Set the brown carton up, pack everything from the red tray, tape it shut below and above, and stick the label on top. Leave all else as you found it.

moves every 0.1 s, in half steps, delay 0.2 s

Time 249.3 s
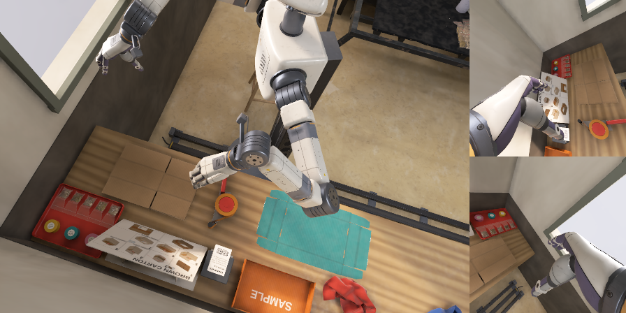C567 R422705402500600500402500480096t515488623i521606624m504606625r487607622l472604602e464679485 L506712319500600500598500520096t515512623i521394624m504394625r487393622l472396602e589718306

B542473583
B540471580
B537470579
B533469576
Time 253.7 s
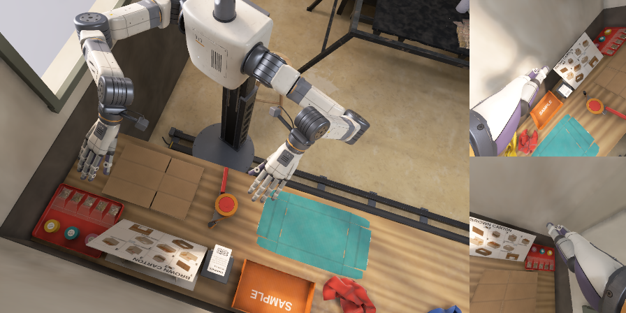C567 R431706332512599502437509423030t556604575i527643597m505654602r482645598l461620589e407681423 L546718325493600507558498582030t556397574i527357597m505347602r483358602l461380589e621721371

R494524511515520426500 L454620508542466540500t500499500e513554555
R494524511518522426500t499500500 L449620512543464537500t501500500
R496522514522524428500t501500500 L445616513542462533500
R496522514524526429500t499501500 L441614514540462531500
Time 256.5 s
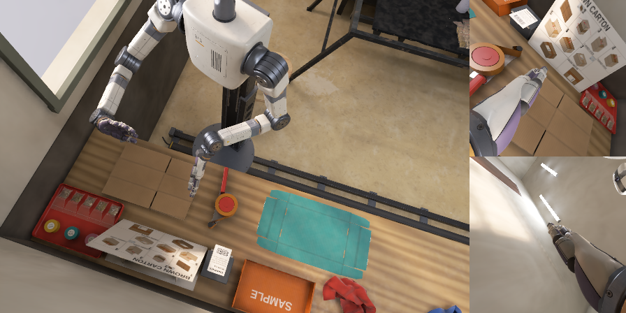C567 R414736350494473404577438513030t556604574i527643597m505653601r482645598l460620589e407770473 L466813353412546491467451580030t555396574i527357597m505347602r483358601l461379588e572788417

R475540517533506432500
R475544517532506430500
R475546517531504429500
R475548517529504430500
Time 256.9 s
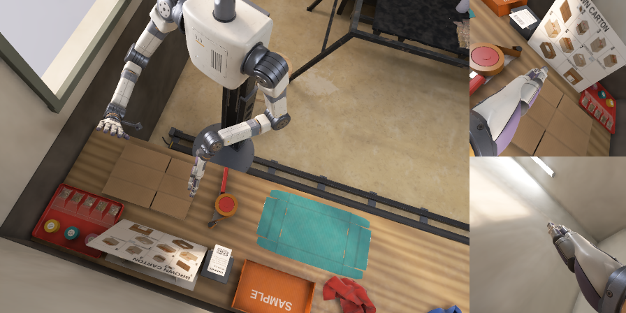C567 R408747353485505401535407490030t556604574i527643597m505653601r482645598l460620589e414776483 L465813353411545491467451581030t555396574i527357597m505347602r483358601l461379588e572788417

R474552519529506430500
R474552519529506430500 Lr500501500
R474554519528506428500 Lr500497496
R474558519528506428500
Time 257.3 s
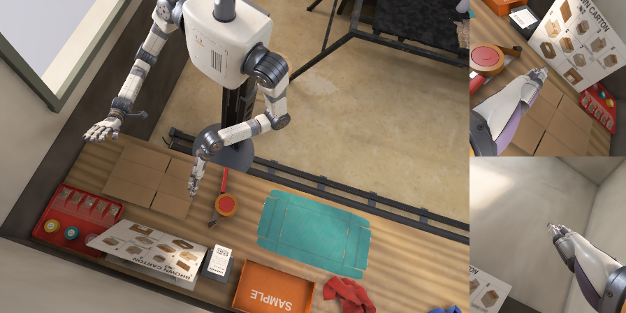C567 R403759357493534406483407467030t556604574i527643597m505653601r482645598l460620588e423781489 L466813353411545491467451581030t555396574i527357597m505347602r483359602l460379587e572788417

R476562521528506428500 Ll500498498
R477562522525506428500
R477564522525506428500
R478566524527506427500
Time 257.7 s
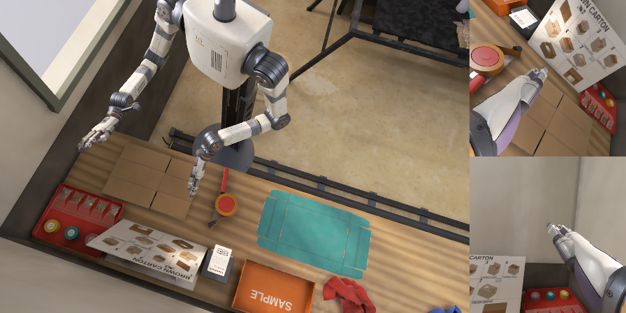C567 R398773362514551415438438452030t556604574i527643597m505653601r482645598l460621588e432785490 L466813353411545491467451581030t555396574i527357597m505347602r483358601l460378586e572788417

R477570525527504427500 Ll500500499
R480572525525502428500
R480572525525500425500
R481574527525498425500
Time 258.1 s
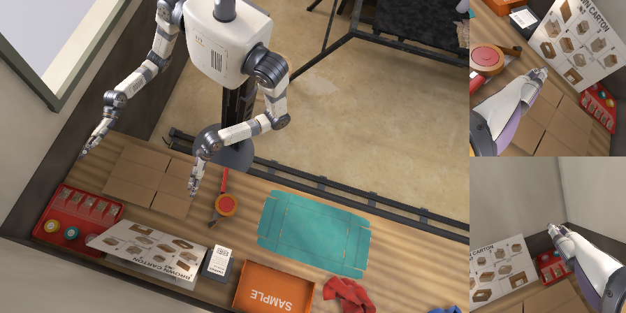C567 R395787368541552425416490447030t556604574i527643597m505653601r482645598l460621588e432785489 L466813353411545491467451581030t555396574i527357597m505347602r483358601l461377585e572788417

R482576528524496427500
R484574527522494431500
R486560523518492442500l500502497
R490542516513494460500
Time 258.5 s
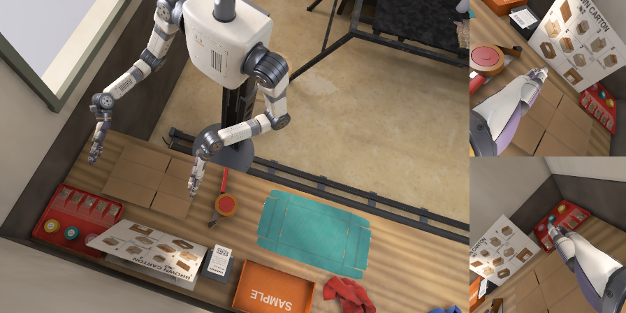C567 R392803374568534435427545448030t556604574i527643597m505653601r482645598l460621588e425783486 L465813353411546491467451581030t555396574i527357597m505347602r483358601l460377585e572788417

R497522508507496481500
hold
R500500500500500500500
hold
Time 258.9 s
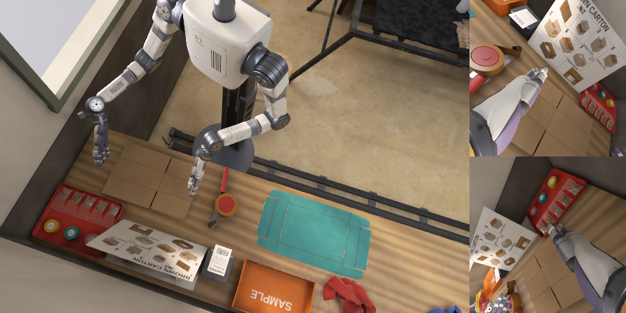C567 R391808376575524439439561449030t556604574i527643597m505653601r482645598l461621588e422781483 L465813353411546491467451581030t555396574i527357597m505347602r483358601l460377585e572788417

hold
R497518503 L501518502
R494538505 L503540500
R491560508500500497500 L504564502e504500505
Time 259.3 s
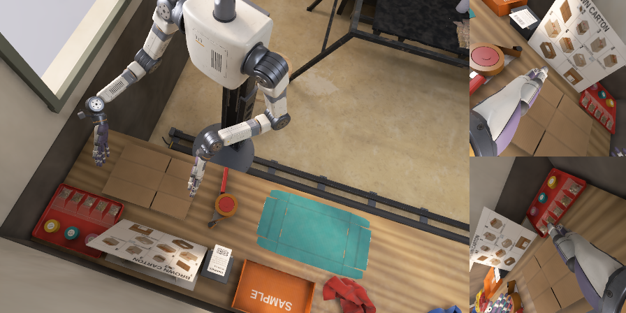C567 R391810376575524439439561449030t556604574i527643597m505653601r482645598l461621588e422781483 L466814353411546491467451581030t555396574i527357597m505347602r483358601l460377585e572788417

R489576509 L504578505e510498487
R492578507 L504580505r500501500e505500488
R495568504 L501570502r499497496e493502501
R498550501 L500552503e490502506
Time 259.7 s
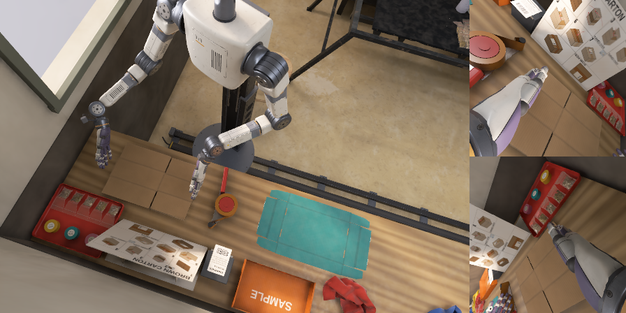C567 R389824378576523439440562449030t556604574i527643597m505653601r482645598l461621588e423782479 L466829353411545491467451581030t555396574i527357597m505347602r483358602l460377585e573787416

R500530500 L498530501
R500514500
L500504500r500497496
R500500500
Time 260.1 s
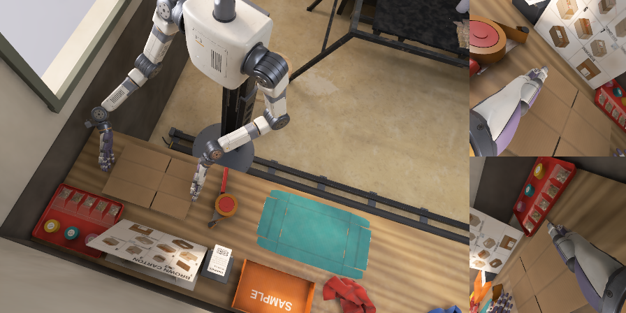C567 R389832378576523439440562449030t556604574i527643597m505653601r482645598l461621588e423781476 L466837354411545491467451581030t555396574i527357597m505347602r482358601l460377585e571788417

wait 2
L500502500
L500506500
L500510500
L500510500
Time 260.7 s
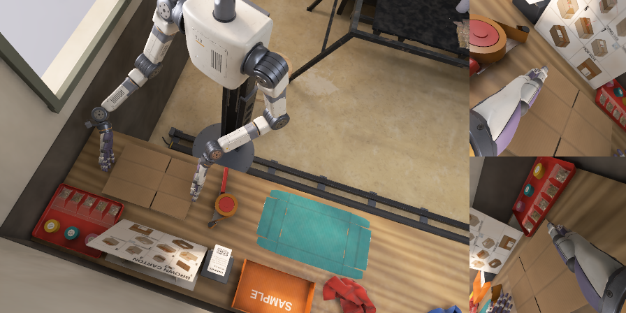C567 R389832378576523439440562449030t556604574i527643597m505653601r482645598l461621588e423781476 L466838354411546491467451581030t555396574i527357597m505347602r483358601l460377585e571788418

L500510500
L500508500
L500508500
L500510500r499497496l500501501
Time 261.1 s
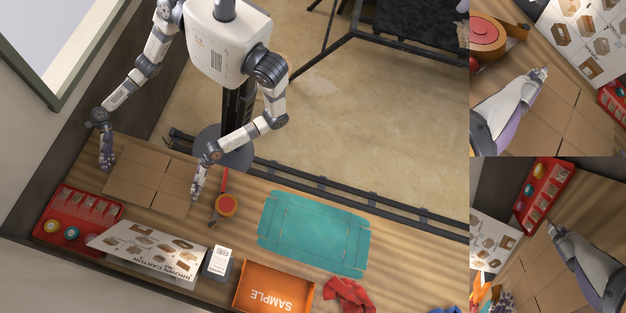C567 R389832378576523439440562449030t556604574i527643597m505653601r482645598l461621588e423781476 L466840354411545491467451581030t555396574i527357597m505347602r483358601l461377585e570788418

L500500500r499497495
Lr498496494l498501501
Lr498496495
Lr499497496l499499500
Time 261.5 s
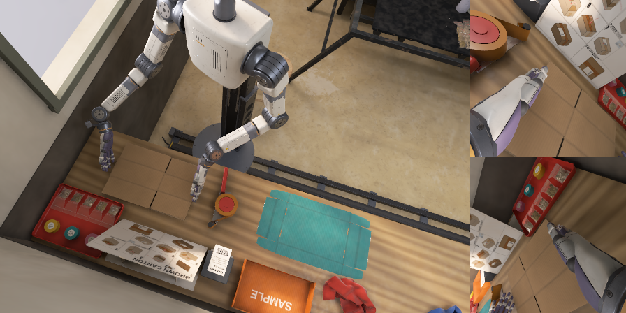C567 R389832378576523439440562449030t556604574i527643597m505653601r482645598l461621588e423781476 L466840354412546491466452581030t555396574i527357597m505347602r483358601l461378585e570788418

Lr499497496
Lr499498496
L502500499r499497495
R500506500 Lr499497495
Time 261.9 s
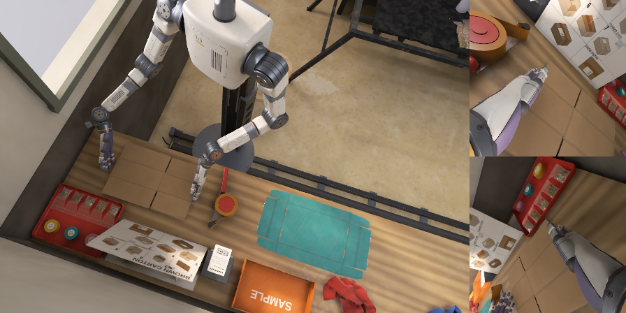C567 R389832378576523439440562449030t556604574i527643597m505653601r482645598l461621588e423781476 L466840354412546491467452581030t555396574i527357597m505347602r483357600l460377585e570788418

R503512500 Lr499497494
R503514500 L500502500r499497494l499500499
R503512500 Lr499497493
R504506499 L497502500r499497493
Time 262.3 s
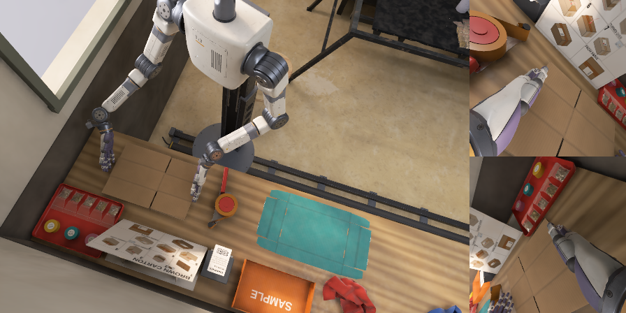C567 R389834378576523439440562449030t556604574i527643597m505653601r482645598l461621587e423781475 L466840354411546491467451581030t555396574i527357597m505347602r483357600l460377586e570788418

R506504498 L493502501503500500500r499500497
R510502497 L487502503r499498494
R515500495 L482502507r499498497l499499497
R515500495 L478502508l499498496
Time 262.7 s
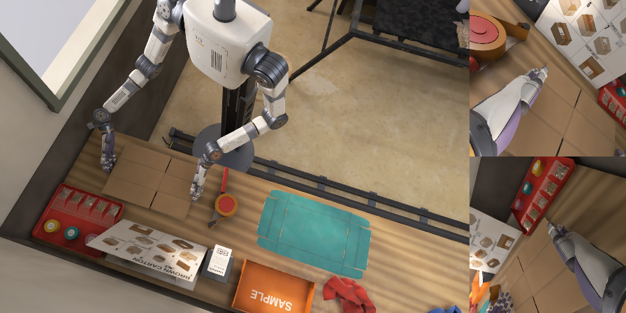C567 R390835378576523439440562449030t556604574i527643597m505653601r482645598l461622587e424782475 L465840354412546491466451580030t555396574i527357597m505347602r483354593l461378587e569788418

R510500497 L478502508r499500501l499499496
R510500497 L480500507r499501503
R509500495500500497500l499500499 L484500506r499502504l499500498
R509502495r501498502 L488500505l499503502
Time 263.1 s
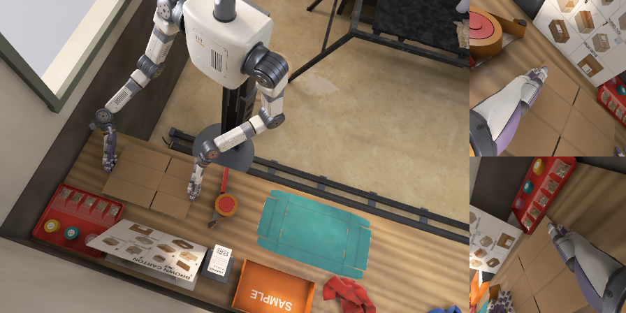C567 R392835378575524439439561450030t556604574i527643597m505653601r482646596l460623585e426782476 L462840355412547491466452581030t555396574i527357597m505347602r482351590l460374580e566789419

Lr499503505
Rr501497503l499499500 Lr499505507l500504505
Rl499499499 Ll500504505
R509500498l499499499 Lr499505507l500504506
R509494498r500497504l499499499 L496498501503502513500r499505507l500504506
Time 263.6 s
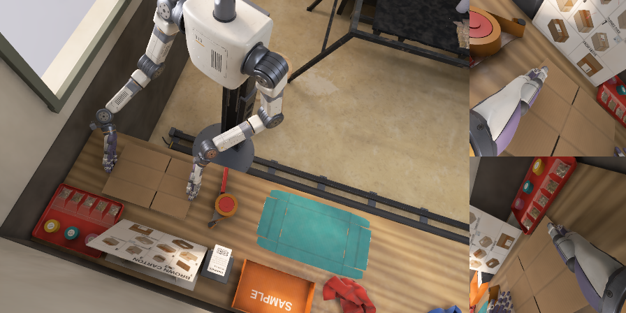C567 R392835377575525438439561450030t556604574i527643597m505653601r482646595l460624584e426783476 L461841355413548491465452581030t555396574i527357597m505347602r482350591l459374579e565789420

R510488497l499499499 L500494500507502520500r499506508l500505507
R513480494l499500498 L504490499511502528500
R515474493r501496505l499500497 L509488498513502536500r499507509l500507509
R518470493r501495506l499500497 L509486498514502541500r499508510
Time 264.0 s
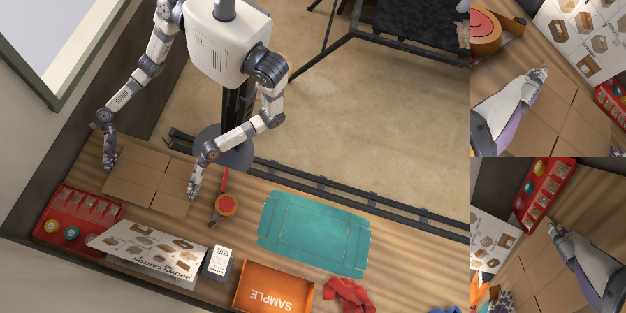C567 R393832378575525438438561450030t556604574i527643597m505653601r482647595l460624584e426783478 L463839355409540492470447579030t555396574i527357597m505347602r483351592l460374580e568789419

R518468493498498494500r501494507l499500498 L509488498515502542500r498509511
R518464493498498491500l499500498 L504490499516502539500r498510511
R518456493497498490500r500493509l500499501 L502490499513502534500r497511512l498506506
R518450493495496485500r500492510l500498503 L497494500512502529500r496511512l497506507
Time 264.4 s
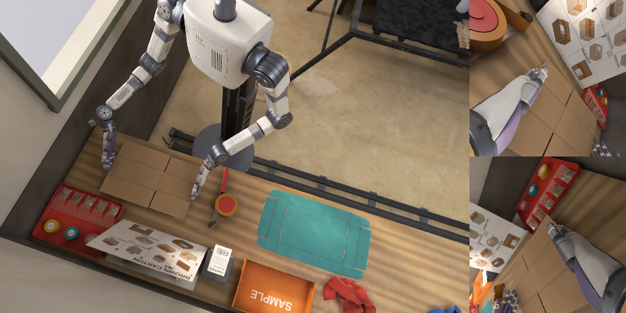C567 R394825377574525438438561451030t556604574i527643597m505653601r483650591l459627578e427783481 L467835353402520493482437575030t555396574i527357597m505347602r485352594l462375582e576787417

R522442492494496481500l500497505 L496494501512504526500l497506507
R528434489493496477500r499490513l499495506 L496494501514504525500r495510511
R538434486492496475500r499489514l499495506 L496494501514504525500r495511511l496507507
R551436483493496477500r498488515l498495507 L496494501512504526500r494511511
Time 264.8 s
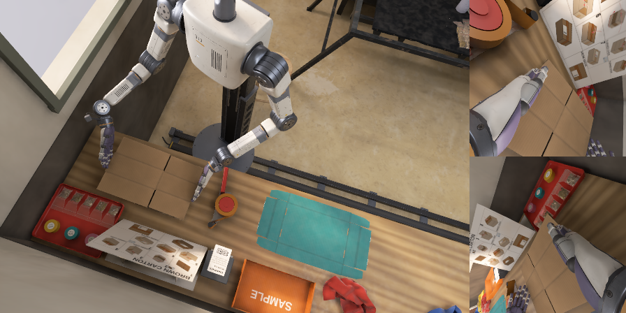C567 R396812376575519437442563449030t556604574i527643597m505653601r483651589l460628576e426783484 L470833352401509494489431572030t555396574i527357597m505347602r485354596l461376584e580785414

R557440480496496480500r498488514l499496506 L500494497512504526500r495511510
R570452477497496484500r497488512l498496506 L500492497515504527500r495509508
R580468473r496488512l498496505 L500492497515504527500l499504503
R587484470r495490509l498496504 L499492496515506527500r495508507
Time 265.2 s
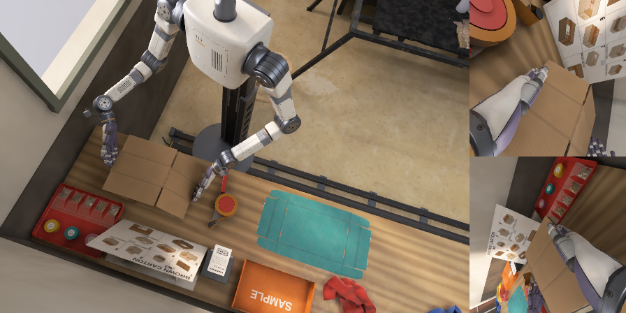C567 R406798373576511436447566447030t556604574i527643597m505653601r488644600l460624583e429784485 L472832351400498495498426567030t555396574i527357597m505347602r483357600l458380588e584783409

R590498470l501499502 L500492494514506525500r495507506l500502502
R585500469499498496500r494497502l501501500 L508496491511504522500r498505504l501497497
R584506472503498503500r495499500e524506498 L510496494509502519500r499503503l502495496
R584512475505498509500r495500499l501502499e510502502 L510494497507502515500r499502502l502495496
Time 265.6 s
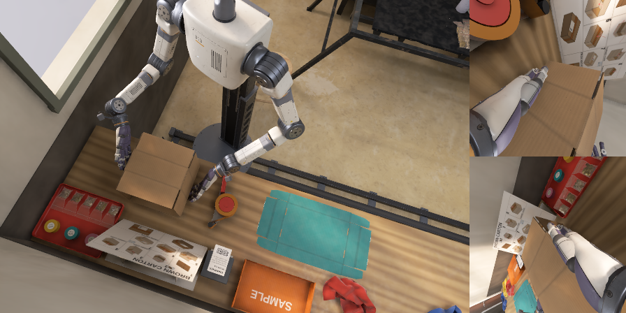C567 R424795367577509437449567447030t556604574i527643597m505653601r483636606l460621587e438787484 L473831349401484497511421561030t555396574i527357597m505347602r478361603l458382590e586781402

R580518476505498515500r498500499e516504497 L509496498506502513500r500501501
R573524477506500516500r499500499e512504495 L506498495505502512500e505492475
R567526477506500516500e508502493 L506498495505502509500r504500501l500499498
R560528477505500515500r500501499e499500493 L506498495505502509500r504500500
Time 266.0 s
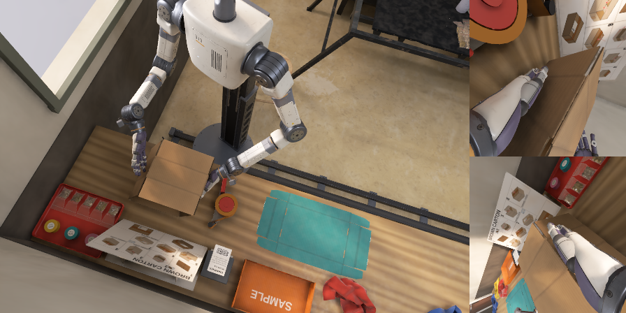C567 R441799362576519438442564449030t556604574i527643597m505653601r479638603l460623585e440788484 L476830349403475497519420557030t555396574i527357597m505347602r477359601l460377585e588780398

R554528483503498513500r501501499e491498492 L504500499505502509500t502500500r503500500
R542526488503500510500r501501499e486496493 L503500497504502507500t500500501r503501501l500499499
R529518491504500507500r502501499e496498493 L503498497r503500500
R516508494r502500501 L500500500500500503500t498500500r503499500
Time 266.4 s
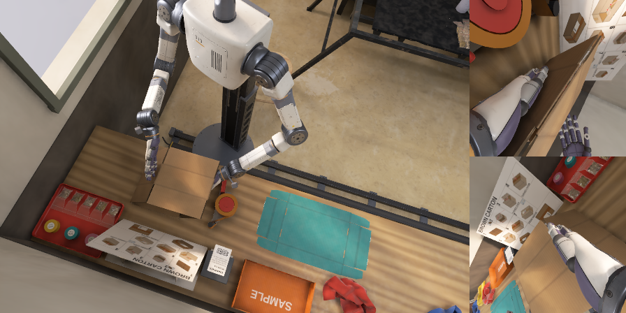C567 R452806358573530439436558451030t556604574i527643597m505653601r481642600l461623585e439788483 L477829348405469497524419554030t557396574i527357597m505347602r480357599l460378587e588779394

Rr501500501 L498500501t500500499r503499499l499498498
Rl500497503 Lt499500500r500499498
Rr500500501l499499500 Lt499499500r499498497
Rl499498502 Lt501500500r498498497
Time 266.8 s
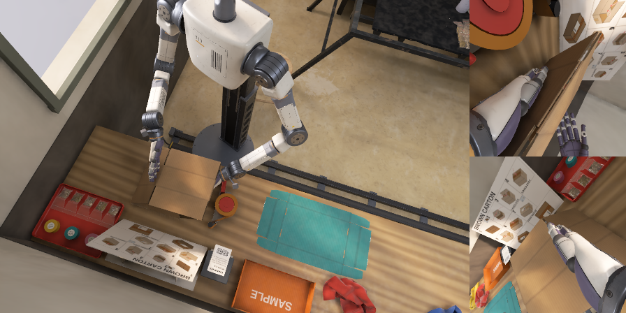C567 R454807358573532439434558451030t556604574i527643597m505653601r483644598l461623586e440788482 L477829348405468497525420554030t556396574i527357597m505347602r484357600l460377585e588779394

Rr499500500l499501498 Lt499500500r499498496
Rr500499501l499500499 Lt500500501r500500499
R498500501499500498500 Lr500498497
R481498511495498497500r499500500 L500498506492500497500
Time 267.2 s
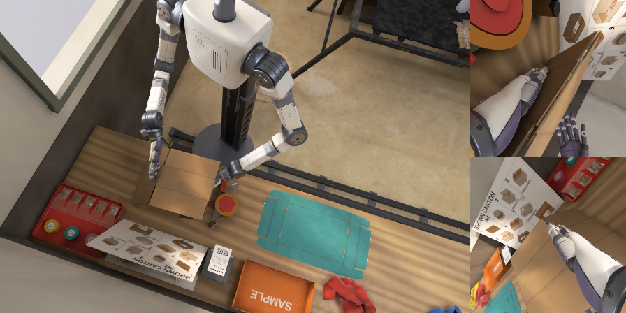C567 R454807358573532439435558451030t556604574i527643597m505653601r482645597l460623585e440788482 L477829348405468497525420554030t555396574i527357597m505347602r483358601l460377585e588779394

R459496522490494495500l499501499 L498494513482500492500
R431492536485490495500l500500501 L496490522471498485500r500497496
R413488546481490493500r500500499 L494486529460496481500r500497495
R413496552479488494500r501500500 L496490535456496480500r499496494
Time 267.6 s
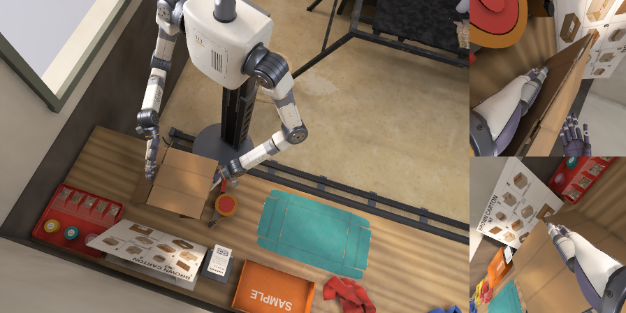C567 R446805362576526441438556445030t556604574i527643597m505653601r482645597l460624584e432785487 L477828350403474500520425564030t555396575i527357597m505347602r483358601l460377585e588780400

R422510551478488496500 L499492538452498481500r499497496
R448540550476488500500e490490535 L501496541449500483500r499497496
R471566549476488502500e535516520 L501500547444502485500
R488576547476486502500r499500500 L501504550443502486500r500497496
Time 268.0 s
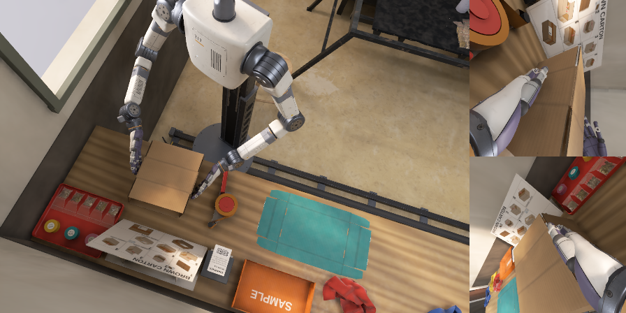C567 R430808373582514444445547431030t556604574i527643597m505653601r483646597l460623585e421779497 L476827359401489505510451586030t555396575i527357597m505347602r482357600l460377585e586783417

R493572543477488504500r499499500 L496504548447502488500
R504550526484492503500r499500500 L488502535465502490500
R514520507r500499500 L480494520485502495500
R516478488510498497500m500499501 L483468502506502495500
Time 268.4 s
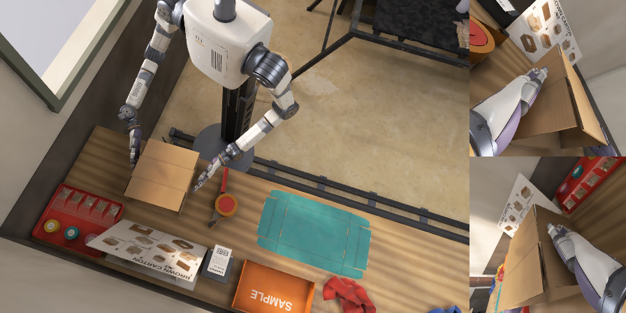C567 R428822382586508449450535421030t556604574i527643597m505654601r482645597l460623585e431784496 L475828368400502508508483598030t555396575i527357597m505347602r482357600l460377585e580784430

R514442480526500493500r500499501 L488438489525502492500m500500499
R512420474535500488500m500499502 L493418482535504488500r500499498
R509416474538500486500 L495412478539504487500m500502502
R505418466541500483500i500499502 L494414471544506486500i500501502r500500499
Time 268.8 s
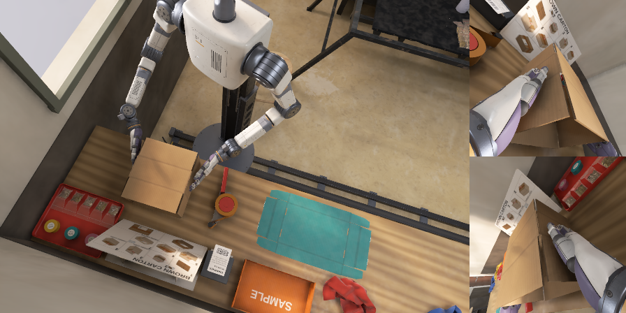C567 R430813378586512450451549428032t556604574i527644595m504656598r482647595l460623585e421779499 L473817366401508510507470595031t555396575i527356596m504344599r482355598l460377585e587781427

R503426461544502481500m500496505r500498503 L491420465546506486500m501502503r500500498e542474368
R502436459545502482500i500498503m500495506 L491428462546506486500r500500498
R500442457545502482500i500499501m500494507r500497504 L491438462546508486500i500502502m501503504r500500498
R500450457544502481500m500495506r500497504 L489446462546508486500i500502502m501504505r501500497
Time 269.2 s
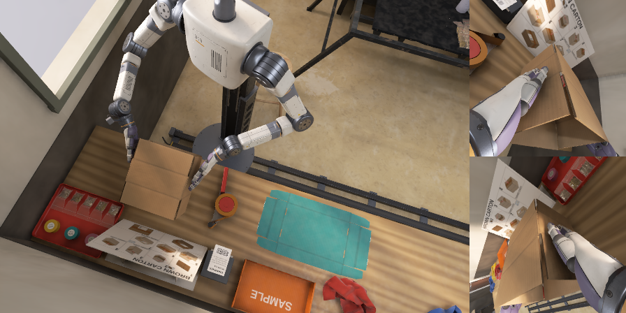C567 R429798371586518452456574450032t556604574i527645596m504656599r482647595l460623585e406770490 L472801359402515515503440580031t555396575i527356596m504345599r482355598l460377585e596776404

R499460456545500479500m501495506 L486454459547506484500
R498474454544500478500i500499501m501494506 L486466456547506484500i500501501m501505506
R495482451543502479500i500498503m501494507r500498502 L485474452547508484500r500499497
R496494453543502479500i500497503r500498502 L485484452545506485500r500501501
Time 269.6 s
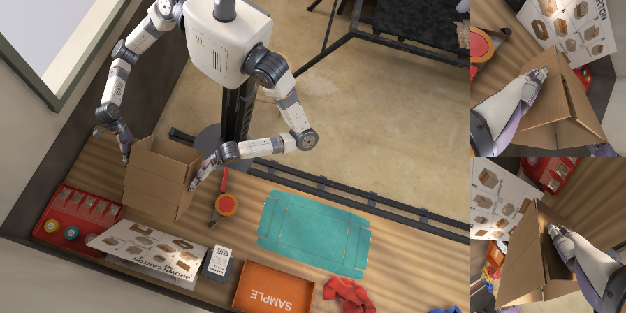C567 R428790363587522457466592479031t556604574i527645595m504655600r482645598l460623585e401764472 L471792351405521523496417556031t555396575i527356597m504344599r483354594l460377585e594769379

R495500451544502478500m500494507 L484492453548506485500m500506507
R495514454543502479500i500497503 L482506455547506484500r499499501
R495524454540504479500i500498502m500494506 L482516455545506485500m500507508r499501503
R497534457537504479500i500498502 L483526459541504486500
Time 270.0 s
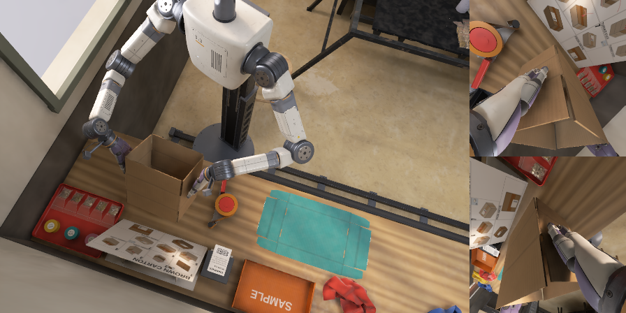C567 R425791353589524462479597512030t556604574i527644596m504654601r482644599l460623585e402757451 L469791340409524534484405526031t555396575i527356597m505344599r483354594l460377585e584765365

R497540463532502483500m500494506 L483530465536504490500m500508509r500502502
R502536472525502486500r500499500 L485528473528502492500m500508509r500502503
R504526480518502490500i500498503 L488522484520502496500i501502501m501509510r500502503
R506512489509502492500r500500499 L489510494513500500500r500504505
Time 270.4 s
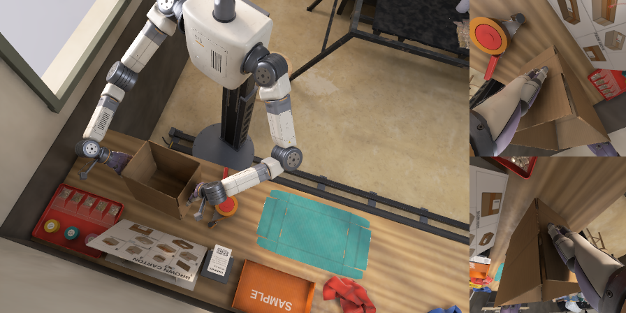C567 R424799346591523467490593536030t556604574i527643597m504653602r482644599l460623585e410748431 L467798332413524542474403502031t555396575i527356597m504344599r482354595l460377585e572765358

Rr501499500 Lm501510510r500503504
Rr500501499 Li500500501
Ri499498501r500501500 Lm501510510
R507502496r500500501 L493498504i499499500
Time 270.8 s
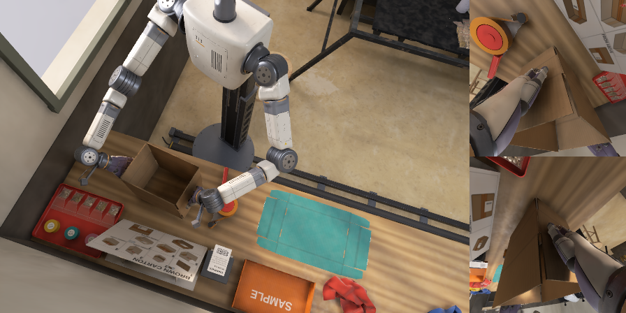C567 R424800346592523468491591541030t556604574i527644597m505653602r483643598l460623585e414744425 L466799331413525544472404498030t555396575i527358597m504346601r482355597l460377585e569765357

Ri499498502r500501500 Lr500503503
Lm501510510
R503498497i500499502 L496496501
R497494500i500498503 L502492499m500510510
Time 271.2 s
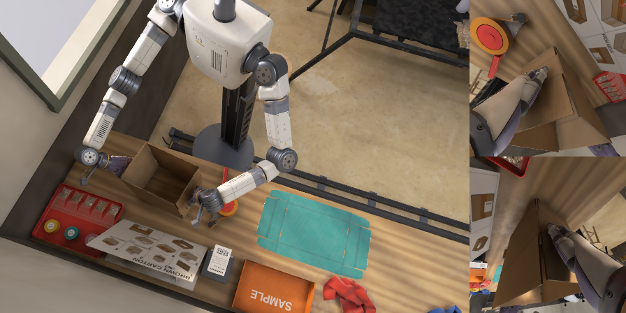C567 R424801346592523468491591541030t556604574i527643597m504653602r482645598l460623585e414744425 L466799331414525544472404498030t555396575i527357597m504346601r482355598l460377585e569765357

R493482514489492499500i500498502 L515480503495508510500m500510510
R493466532473478505500m500495506 L528464511482524516500r499500500
R496450554457462511500m500496505 L538446523467538520500r500498498
R501438568445450519500i500502498m500501499e440526602 L544432533456550525500m500497498
